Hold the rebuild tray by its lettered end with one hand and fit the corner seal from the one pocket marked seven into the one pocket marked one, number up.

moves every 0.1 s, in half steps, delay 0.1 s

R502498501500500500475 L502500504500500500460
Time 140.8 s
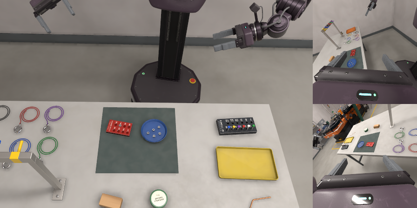C557 R412673457557546431419543461110e415628575 L559666430408539500516537591110e656663496

R505498494 L496502499501498498460
R511500483 L483508492504494498460
R520502465499498502500 L465516482505488497500
R531502445 L447528470508480493460
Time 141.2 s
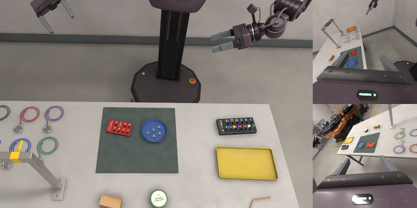C557 R414673454557546432419543461086e414629574 L556668429409541498514535593090e656662496

R541504427499498502500 L432536460512474492460
R547508417500496503500 L419542457513472490460
R549512411500496503500 L414546456513470490470
R550516412497496503500 L416548455513468490500
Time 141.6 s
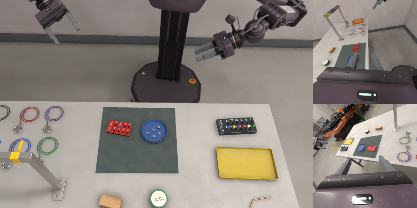C557 R423674437558547433419542459085e407633563 L540676420413547486498526597033e649670483

R549520417498490506500 L419550457514470489500
R547524422497482510500 L420550459514470489500
R543530427496474515500 L419552457513468490500
R544536433496470517500e501580372 L419554457513470490500
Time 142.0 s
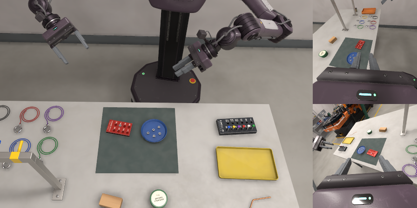C557 R434680418562549439422537449085e399646542 L522688409422556473478516596024e634679467

R545538438495470519500 L423556458513470490500
R542540441495468519500 L425556460513470490500
R540544447495468519500 L425556462513470490500
R537548448495470519500 L423558461513470490500
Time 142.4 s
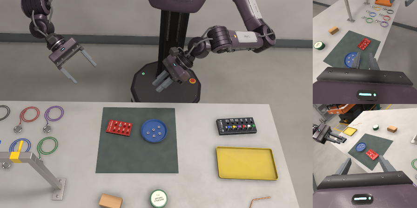C557 R443689404569555453433525430085e402659516 L504700399434565463458508590024e615682456

R533554452495470519500 L425560462513472490500
R532558457496468517500e550478397 L425560462513472490500
R530562460496468517500e556464402 L426562464513472490500
R527564460495470519500e570462404 L426562464512472492500
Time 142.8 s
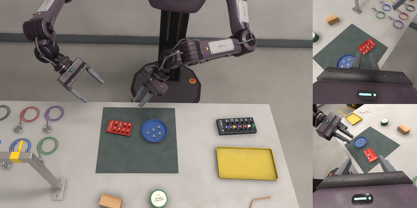C557 R450702393571563468449514415085e411658493 L487714390447574458440503580024e594682449

R523570465495470519500e581464406 L431558467512472492500
R522574469493470518500e592474412 L440552472511476493500
R516570474493472518500e593492423 L455542479509482495500
R514566483495476516500e589516438 L470524489505488497500
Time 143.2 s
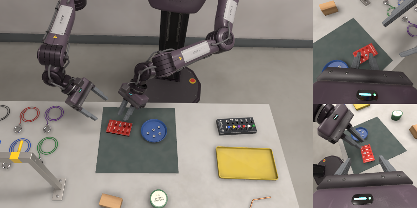C557 R455718385568571482469505405085e427650474 L473726382460581456426500568024e571679449

R510552490497482513500 L486512499501492498500
R511536496498486509500 L496506502
R507518501498492506500 L500502503
R505508507 L503500503502500501500
